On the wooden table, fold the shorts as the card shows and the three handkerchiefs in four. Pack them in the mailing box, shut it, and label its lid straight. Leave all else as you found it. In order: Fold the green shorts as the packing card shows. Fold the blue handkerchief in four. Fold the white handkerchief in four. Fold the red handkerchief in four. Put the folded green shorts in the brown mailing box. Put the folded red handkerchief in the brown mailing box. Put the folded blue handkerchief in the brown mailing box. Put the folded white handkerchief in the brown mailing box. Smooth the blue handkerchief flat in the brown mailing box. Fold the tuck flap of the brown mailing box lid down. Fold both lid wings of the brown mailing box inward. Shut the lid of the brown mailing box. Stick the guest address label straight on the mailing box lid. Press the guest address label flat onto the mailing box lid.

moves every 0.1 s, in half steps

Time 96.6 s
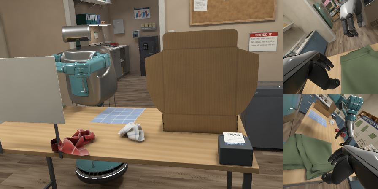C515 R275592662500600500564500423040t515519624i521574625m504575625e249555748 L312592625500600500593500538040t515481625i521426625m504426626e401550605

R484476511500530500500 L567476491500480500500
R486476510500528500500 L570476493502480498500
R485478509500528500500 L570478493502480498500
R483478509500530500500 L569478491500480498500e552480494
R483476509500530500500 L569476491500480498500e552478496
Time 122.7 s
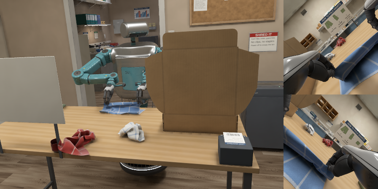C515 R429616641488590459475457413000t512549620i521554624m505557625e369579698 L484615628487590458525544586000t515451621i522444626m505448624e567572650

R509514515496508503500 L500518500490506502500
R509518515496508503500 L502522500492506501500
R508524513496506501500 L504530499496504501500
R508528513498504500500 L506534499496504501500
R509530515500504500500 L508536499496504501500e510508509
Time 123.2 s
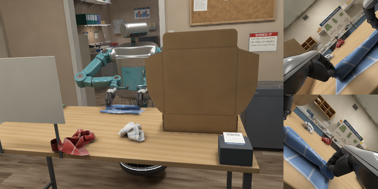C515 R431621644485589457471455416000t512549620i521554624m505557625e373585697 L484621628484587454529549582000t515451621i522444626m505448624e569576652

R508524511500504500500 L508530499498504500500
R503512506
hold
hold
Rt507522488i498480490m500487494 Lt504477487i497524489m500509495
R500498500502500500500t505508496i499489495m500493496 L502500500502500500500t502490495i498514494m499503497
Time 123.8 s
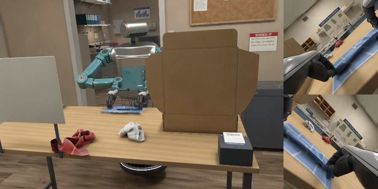C515 R433624646485589457469455416000t512549620i521554625m504558626e375587698 L485624628483587453530550581000t515451621i522444626m505448625e569576653

R500496502508500499500t503488503i499505500m500503499e497490494 L502498500508500497500t500511502i499498499m499492500
R501496504515500495500t503487504i499504501m500501500e495488493 L502496502513500494500t500512503i499499500m499495501
R501496508521500492500t504479504i499511501m500507500 L505496507521500492500t500520504i499494500m500489502
R504498513525500490500t502488503i500505501m500502501 L504498513525500492500t500512503i499497500m500495501
R507498515527500490500t500491501i500507500m500506500 L505498515527500490500t500510501i500493500m500493500
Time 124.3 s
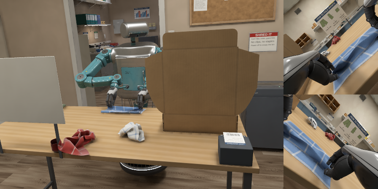C515 R433624648489595471467469411016t516531624i521562626m504562625e374585697 L486624630487593466532536587014t515468625i521439626m504438626e570573652

R507500515525500492500m500503500 L505500515527500490500t500504500
R507500515521500492500 L505500515523500492500
R507500515517500493500i500501500 L505500515519500493500e499482492
R505500515513500494500 L507500515517500493500e497482492
R505500515512500496500 L507500515519500493500
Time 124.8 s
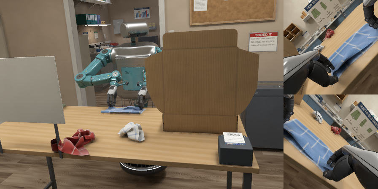C515 R435624653496599489466488407022t515528625i521566625m504565625e374585697 L487624635495599485534516593022t515472625i521435626m504435625e570568650

R507500515513500496500 L507500515519500493500
R507500515513500496500m500501500 L505500515517500493500
R506496513512500496500e499494496 L504496513513500496500
R504492512508500497500i500501500 L504492512510500496500t500501500i500499500m500499500
R504490510508500497500 L504488510508500497500
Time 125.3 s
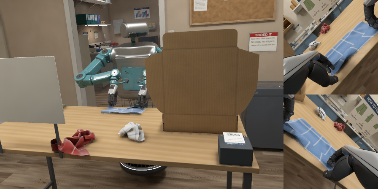C515 R437623657499600499466499406023t515528625i521566625m504566625e374585697 L489623639500600499535501594022t515472625i521434626m504434625e570565649

R504490510508500497500t500499500m500501500 L504488510508500497500
R504488510508500497500 L504488510508500497500t500501500
R504488510506500499500 L504490510506500499500
R503492506504500499500 L501494506504500499500
hold
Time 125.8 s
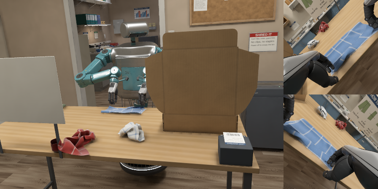C515 R437621660501600504466504406025t515527625i521566625m504567625e375584696 L490621642501600504535495594024t515473625i521434626m504434625e570564649

hold
hold
hold
R485474482498492500500t500499500i500502500m500501500 L499474484498502500500t500502500i500498500m500498500
R468448465494482501500t500498500m500502500 L499448468494506503500
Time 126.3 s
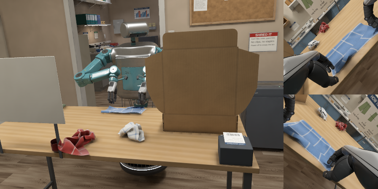C515 R435617657501600504469504405026t515527625i521567625m504567625e373583696 L490617640501600504536496593026t515474625i521433626m504433625e570563649

R458436456492478501500i500502500 L500436462492508503500t500503500i500497500m500497500
R461438458494480501500 L500438462494508503500e514458502
R465444457496482501500i500501500m500501500 L499442458496506501500t500501500
R465450457498484500500 L498450454498504500500
R467452459500484500500e475458508 L498452452500504500500
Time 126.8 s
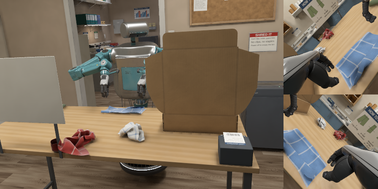C515 R426602646500600500486500401029t515525625i521569625m504569626e364571699 L489602628500600500541500591030t515476625i521430626m504430625e573553649

R467452459500484500500 L498452452500504500500
R467452459500484500500 L498452452500504500500
R469456460500486500500 L499458456500504500500
R482472475 L499472472
hold
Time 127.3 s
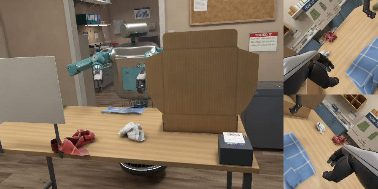C515 R419592637500600501497501400029t515525625i521569625m504569626e360563700 L489592618500600501544499590030t515476625i521430626m504430625e573548649

R500500500498498500500
hold
R500500500500500500500
R508516497500504500500 L492516499500502500500
R522544488498506500500 L475544496498506502500
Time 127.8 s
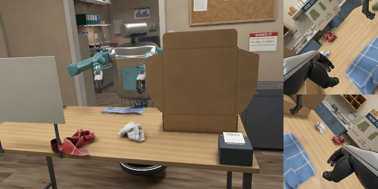C515 R420594637500600500497500400029t515525625i521569625m504569626e360564700 L488594618500600500545500589030t515476625i521430626m504430625e573548648

R533566480498508500500 L462566492496508503500e474528488
R537572478496510501500 L460572492496508501500
R535570480496510501500 L459570495496508501500
R536572482496510501500 L459570495496508503500
R528564485 L468564493498506502500
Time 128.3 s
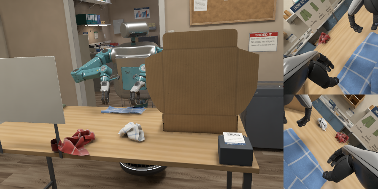C515 R429613631499600497488497401029t515525625i521569625m504569626e369574695 L477613616499600497551503586030t515476625i521430626m504430625e564557645

R515552493498504498500e512522500 L485552496
R504542499 L498542500
R498540500498500500500 L500540502
R498530500 L500530500
R500516500 L500514500
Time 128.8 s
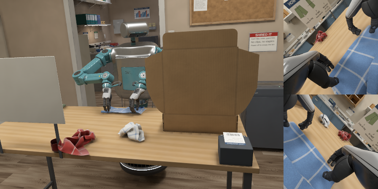C515 R430623631499600496487496401029t515525625i521569625m504569626e371579696 L476623616498600497552503586030t515476625i521430626m504430625e562564645

hold
hold
L500500500
L500502500
R500504500 L500506500
R500508500 L500510500
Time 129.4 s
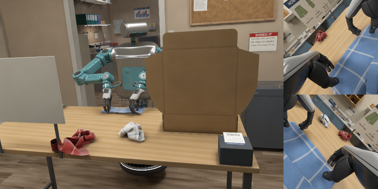C515 R431624631499600496487496401029t515525625i521569625m504569626e371580696 L476624616498600497552503586030t515476625i521430626m504430625e562564646

R500512500 L500512500
R500514500 L500512500
R500514500 L500514500e500500498
R500512500 L500512500
Rt500499500
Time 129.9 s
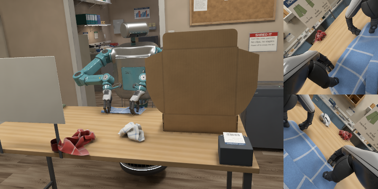C515 R431626631499600496488496401029t515525625i521569625m504569626e371581696 L476626616498600497552503585031t515476625i521430626m504430625e562565645

L500508498500500500500
Lt501500500
Rt501498500 L502508500
hold
R498508498t501503500i500498500m500499500 Lt501496499i500503499m500501499
Rt501507499i500496499m500497499 L499506496t501491498i499506498m501503499
R497508496t502516496i500491497m500495498 Lt502482495i499512497m501506498
R499508494t502524492i499486495m500492497 L497506494498500502500t503473491i499517495m501509497
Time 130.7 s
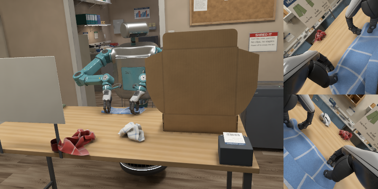C515 R430627630500600496487496401016t516533623i521563624m504566624e371581696 L476627615498600497552503585014t516465622i521438624m505435624e562565645

R499506494498500500500t503529488i499482494m501490496 L497504496t503470487i499520493m500511496
R499502496t502521491 L497500496t502478490i500515494m500509497
R499500496496500501500t502516493i500488496m500493498 L497500496498500500500t502481491i500515494m500507498
R499500496t502512495m500496500 L497500496496500501500t502482492
R499500496498500500500t499485507i500505503m499503504 L499500496t502480490i498517493m500507498
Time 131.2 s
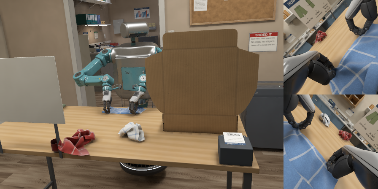C515 R430627629499600494488494401000t516549618i522556622m504556621e372582696 L475627614497600495552506585000t518456620i522442623m504441622e561566645

R499500496496500501500t500489505m500506503 L499500496498500502500t501481492i498517494m500507499
R499500496496500501500t500498502i499499501m500502502 L497502496496500503500t501480491i498518493m500507498
R500504498496500501500t500493502i500499501m500499501 L497502496496500503500i500519493m500507498
R499504496496500501500t500495502i500497500m500497501 L497502496496500503500t502477489i500521491m500509497
R499504496494500501500t500493503i500500501m500499501 L499504496494500503500t503478489
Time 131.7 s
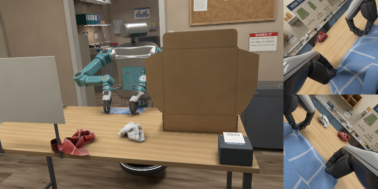C515 R430627628499599490488490401002t515540623i521557625m504558625e372582697 L474627613495600492552510585000t515456621i517442625m504443624e562567646

R499504496494500501500t501506499i500495498m500498499 L499504496492500503500t504475487i501523490m501510496
R500506498492500501500t502521491i499486494m500494496 L500504498493500505500t505474486
R500508498492500501500t505533482i499478489m501489494 L500504498495500505500i503524489m501510496
Rt499497503i500500502m500498502 Lt503473485i500525488
Rm500501503 Lm501511495
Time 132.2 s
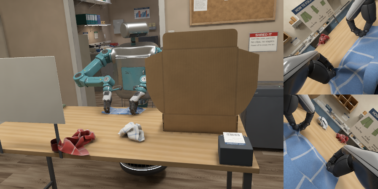C515 R430627627498599484488484402000t514546622i520555625m505553624e371584698 L474627613492599487551515584000t517456621i520442625m504445624e563568647

Rt501496503i501498501m499500502 Lt502472485i499525488
R498504500t501500501i500493499m500496500
Ri500492499
Rt500501501i500492498m500495500
Ri500492498m500495500
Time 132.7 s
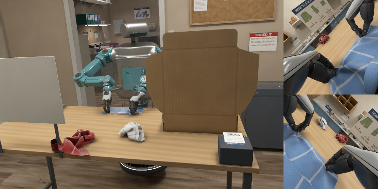C515 R430626627498599484488484402000t515546624i522554627m504551626e371583698 L474627613492599487551515584000t519456622i522442625m506444624e563568647

Rt501511495i498487495m500495497
Rt503525487i497478490m501491494 L498504500
Rt506538478i495469483m502485491
Rt506537480i496470484
Rm501487493
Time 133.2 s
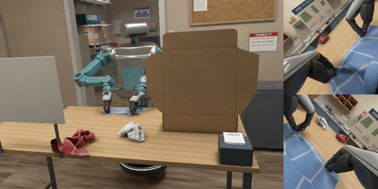C515 R430627627498599484488484402000t513550623i522549625m503547624e371583698 L474627613492599487551515584000t519456622i522442625m506444624e563568647

hold
hold
R500498502t506532482i496476487m501489494
R500492502t504519491i497484493m500493497
R500486502t502497499i499500499m500504500
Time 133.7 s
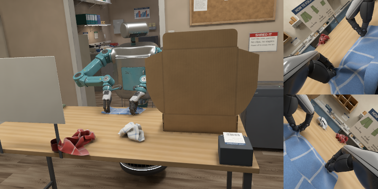C515 R430626627498599485488485402000t513549623i522550625m503548625e371583698 L474627613492599487551515584000t519456622i522442625m506444624e563568647

R501486504t502494501i499500500m500502501 L500504500
R503490508502500500500t502489501i500505500m500507501e497490496
R504494512504500499500t501493501i499501499m500504500
R504498513504500499500t501488501i500505499m500509500
R504500512504500499500t501487501i500512500m500512500
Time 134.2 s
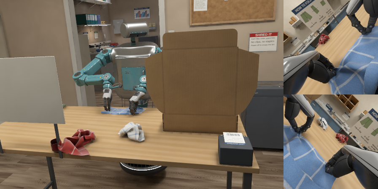C515 R431624630498599487488487402001t514538624i521553626m504556625e370582698 L474627613492599487551515584000t519456622i522442625m506444624e563568647

R503504508t501484500i500517499m500515500
R500506502t501487500i500515499m500513500
Ri500509500
Rt500496500
hold
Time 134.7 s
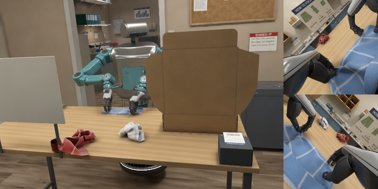C515 R431624631498599488488488402032t515523624i521571626m504571625e371582698 L474627613492599487551515584000t519456622i522442625m506444624e563568647

hold
hold
R500506500
R500510500
R500512500
R502510500
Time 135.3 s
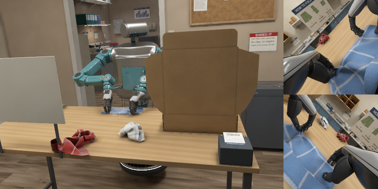C515 R431626631498599487487487402032t515523624i521571626m504571625e371583698 L474627613492599487551515584000t519456622i522442625m506444624e563568647

hold
R500508500
Rt501500501
Rt502500501
hold
Rt501501500i500498500
R500510498498500500500t502509499i500493499m500498500
R499510496t502518496i499487497m501495499
R497510494496500501500t503528491i499482494m501491497
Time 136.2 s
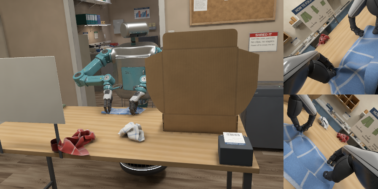C515 R431626630498599487488487402021t515530624i521564625m504569625e371583698 L474627613492599487551515584000t519456622i522442625m506444624e563568647

R497506494494500501500t503529488i499481493m501488497
R499502496t502518492i500488496
R501500496496500501500t502512495i500490497m500493499
R499500494496500501500t502509497
R499502494t502510496i499489496m500497500
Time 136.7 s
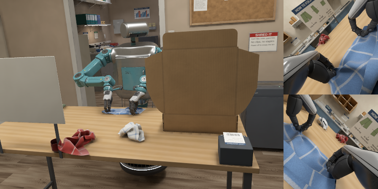C515 R431627629498599484488484402000t516547618i521555623m505557622e371584699 L474627613492599487551515584000t519456622i522442625m506444624e563568647

Rt502508497i499490497
R499502496t502509497m500497500
R499502494t502508497
R499502494t502514494i498486494m500495498
R499502494i498487495m500495498
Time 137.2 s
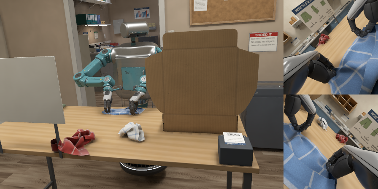C515 R431627628498599483488483402000t516547620i521554624m505556623e371584698 L474627613492599487551515584000t519456622i522442625m506444624e563568647

R499502494t503521489i498482492m500492497
R499502494t504523487i500480490m500492496
Rt504524487i498479490m500491496
R500502498
Rm501491496
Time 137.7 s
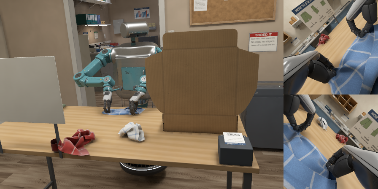C515 R431627627498599483488483402000t515550619i522553624m503554623e372584698 L474627613492599487551515584000t519456622i522442625m506444624e563568647

Rt505522487i497479489
Rt505523487i497479489
Rm501491496
hold
Ri497478489
Rm501490495
Rt505524486
Ri497477488
hold
R500500500 L500500500
R500484502510500498500 L501484504507498495500
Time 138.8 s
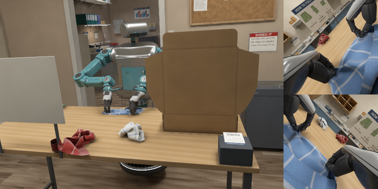C515 R431627627498599484488484402000t515550620i522553625m505554624e372584698 L474626613492599488551514585000t519456622i522442625m506444624e563568647

R501464504518500497500 L502466510515496491500
R503452506522500496500e502462473 L500454514516496489500
R503452506522500498500m500490495 L503452516516496489500
R504454512516500499500 L503454518511496494500i498526487
R505456515 L504458522506496497500e501472496
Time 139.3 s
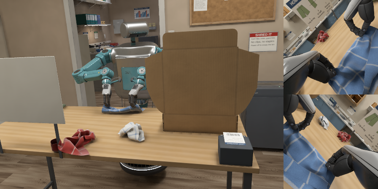C515 R431616629500600500488500401000t515550620i522552625m504554624e372576693 L475616617500600500549500587000t518456622i521442625m506444624e561561644

R505458519 L506458523502494500500t502472484e504474497
R503460520 L506458521500494500500
R505460517 L506460521500496500500
R505460517 L506460521500496500500
R505460519 L504460524500496500500
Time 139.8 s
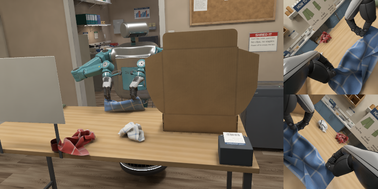C515 R433604635500600500488500401000t515550620i522552625m504553624e371572691 L477604623499600500544500590000t518455622i520442625m506444624e562555644

R505458519 L504458524500496498500
R505452515 L503454520500496498500
R505448515 L503448516500496500500
R505446515e500468488 L503446516502496500500e498466498
R503446516e498464488 L503446516e496464499
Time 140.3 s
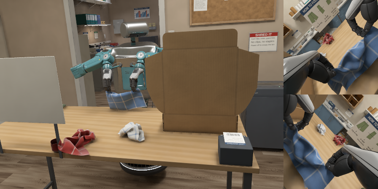C515 R434591639500600500488500401000t515550620i522552625m504553624e371566689 L478590628500600500541500591000t518455622i520442625m506444624e561548643

R502446514e496456490 L503446516500498500500e496466499
R502450514e496452490 L502450514500496500500
R502468510e497466494 L503466508
Re498488498 L500488502
hold
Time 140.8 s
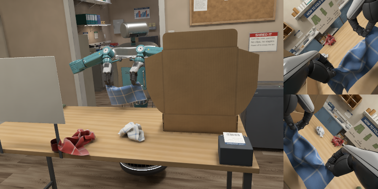C515 R434582642500600500488500401000t515550620i522552625m504553624e371557687 L478582631500600500539500592000t518455622i520442625m506444624e561543643

R500500498
hold
hold
hold
hold
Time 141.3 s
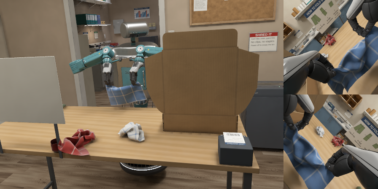C515 R434582642500600500488500401000t515550620i522552625m504553624e371557687 L478582631500600500539500592000t518455622i520442625m506444624e560543643

hold
hold
hold
hold
hold
hold
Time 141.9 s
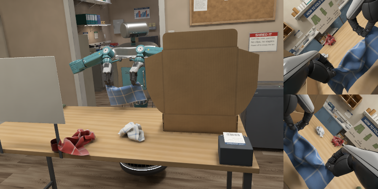C515 R434582642500600500488500401000t515550620i522552625m504553624e371557687 L478582631500600500539500592000t518455622i520442625m506444624e560543643

hold
hold
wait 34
R505504515506500499500e498488500 L505504515506500497500
R507508529512500498500e494476503 L509508529512500496500
R508510535514500498500e492472503 L510510537513500494500
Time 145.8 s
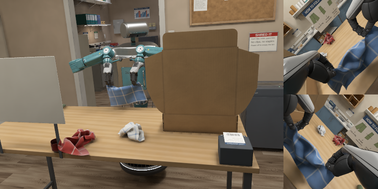C515 R435583645500600504488504401000t515550620i522552625m504553624e370555687 L479583634501600504539496592000t518455622i520442625m506444624e560542643

R508510537514500498500e492472503 L512510537513500494500
R508510537514500498500e494472503 L510510535513500494500
R508510535514500498500e496474503 L510510535513500494500
R510510535516500497500e498482500 L510510537513500494500
R508510535516500497500e500484500 L510510535513500494500m499511494
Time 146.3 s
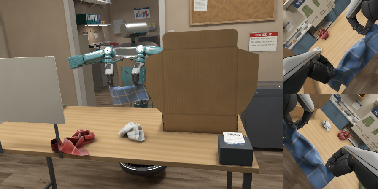C515 R437586655502599517488517402000t515550620i522552625m504554624e369548688 L482586644507599516539483591000t518455622i520442625m506444624e560543642

R508510537514500498500e496480503 L512510535513500494500
R507512533514500498500e502490500 L511512533513500496500
R506522521e502506500 L506522521
R503536508 L501534506
R500540500 L500542500
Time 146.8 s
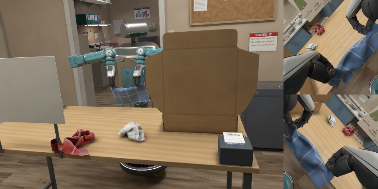C515 R439591662503597526488526404000t515550620i522552625m504554624e368548688 L484591650510597524538474589000t518455622i520442625m504445624e560545642

R500542500 L500542500
R500540500 L500540500
R500540500 L500540500
R500542500 L500542500
R500540498 L500540498502500498500
